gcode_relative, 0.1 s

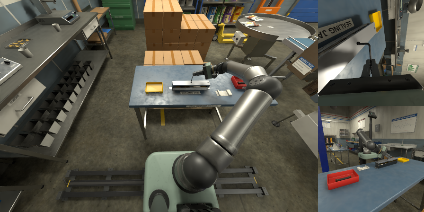R 680 -145 105, 31 81 -49, 19 45 87, 4. Base. Camera 5 148 633, 58 -1 -81, -2 -100 0

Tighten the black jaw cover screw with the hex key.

G91 G1 X-2.3 Y-4.1 Z0.0 A0.1 B0.2 C-3.8 S0.0
